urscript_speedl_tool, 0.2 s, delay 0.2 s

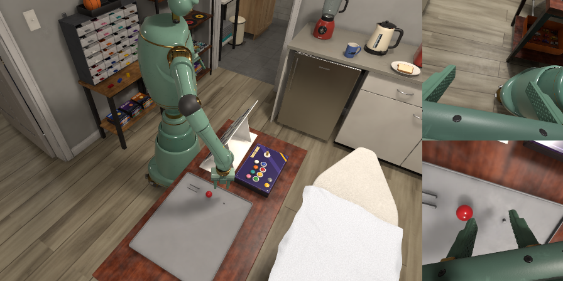R 84 1120 794, 0 100 0, 100 0 1, 50. L -56 1063 1788, 54 77 -34, -54 0 -84, 110. Base. Camera 1930, 2 71 71, 100 -3 0

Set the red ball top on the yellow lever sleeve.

speedl(in_tool([0.005, -0.088, 0.033, 0.04, 0.00, -0.19]), a=5) # right
rq_move(139) # right
speedl(in_tool([0.000, 0.000, 0.000, 0.00, 0.00, 0.00]), a=5) # left
rq_move(0) # left
set_base([0.000, 0.000, 0.00])
